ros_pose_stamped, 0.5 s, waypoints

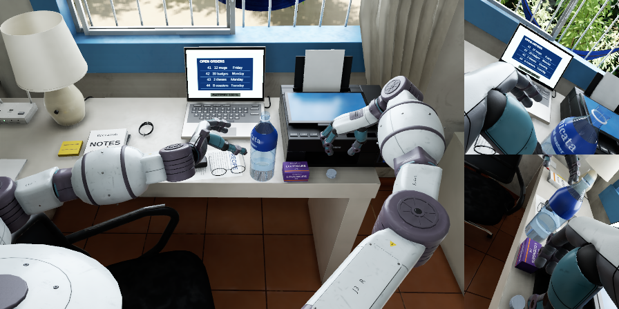R 872 -560 152, 9 1 -100, 17 99 2, 45, tips 21 25 153, 34 90 154, 9 91 154. L 858 -213 212, 38 -80 -47, -91 -42 0, 104, tips 21 4 153, 30 -120 154, 6 -121 154. Camera 17 -239 948, 72 2 -69, 2 -100 -2
right_pose: {position: {x: 0.8719, y: -0.5598, z: 0.1523}, orientation: {x: 0.084, y: 0.995, z: 0.008, w: 0.047}}
right_gripper: {position: 0.0447}
right_thumb: {thumb_x: 0.0214, thumb_y: 0.0254, thumb_z: 0.1531}
right_index: {index_x: 0.0338, index_y: 0.0902, index_z: 0.1542}
right_middle: {middle_x: 0.0089, middle_y: 0.0909, middle_z: 0.1543}
left_pose: {position: {x: 0.8582, y: -0.2135, z: 0.2115}, orientation: {x: 0.724, y: -0.461, z: 0.434, w: 0.274}}
left_gripper: {position: 0.1042}
left_thumb: {thumb_x: 0.0211, thumb_y: 0.0044, thumb_z: 0.1531}
left_index: {index_x: 0.0298, index_y: -0.1198, index_z: 0.1542}
left_middle: {middle_x: 0.0059, middle_y: -0.1205, middle_z: 0.1544}

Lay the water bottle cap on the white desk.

finished: true
